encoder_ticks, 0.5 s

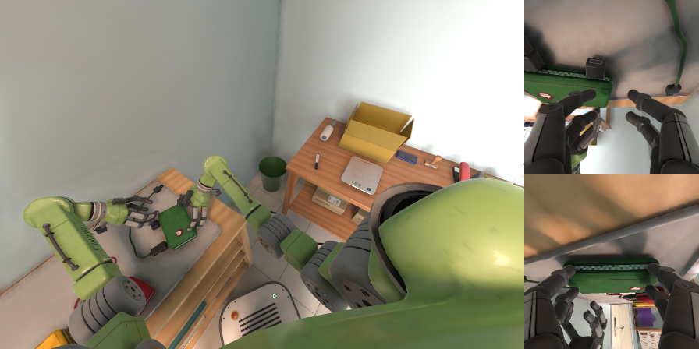R joints -21 8 42 54 79 -117 -125, 495 136 53, -14 63 -77, -97 -22 0, 103, tips 18 -59 147, 18 59 146, -18 59 146, -18 -59 146. L joints 27 -2 63 44 90 -136 -123, 549 264 85, 21 -57 -80, 93 36 -1, 44, tips 19 30 147, 18 -30 147, -18 -30 147, -18 30 146. Torso joints 729. Base. Head -22 52. Camera 104 -26 707, 57 -23 -79, -37 -93 0
1805,2143,2523,2664,2947,713,622,103,18,-59,147,18,59,146,-18,59,146,-18,-59,146,2351,2029,2769,2554,3066,504,646,44,19,30,147,18,-30,147,-18,-30,147,-18,30,146,729,0,0,2048,1801,2638

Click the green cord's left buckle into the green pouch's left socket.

1805,2142,2524,2664,2948,712,623,103,18,-60,147,18,59,146,-18,60,146,-18,-60,146,2278,2367,2486,2427,2876,773,572,45,19,31,146,18,-30,147,-18,-30,147,-18,30,146,729,0,0,2048,1802,2638
